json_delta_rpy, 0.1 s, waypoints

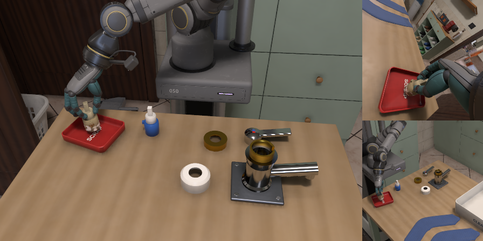R 440 -195 70, 0 0 -100, 64 -76 0, 16, tips 13 23 104, 18 49 105, 4 54 105. Camera 985 105 516, -76 -12 -63, -14 99 -3

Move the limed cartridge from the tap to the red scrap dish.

{"arm": {"position": {"x": -0.1, "y": -0.5, "z": -12.2}, "rotation": {"roll": 0.1, "pitch": 0.0, "yaw": 0.3}, "grip": 0.01, "thumb": {"thumb_x": 1.0, "thumb_y": 15.5, "thumb_z": -4.5}, "index": {"index_x": -1.1, "index_y": -5.2, "index_z": -1.2}, "middle": {"middle_x": -0.3, "middle_y": -9.2, "middle_z": -3.0}}}
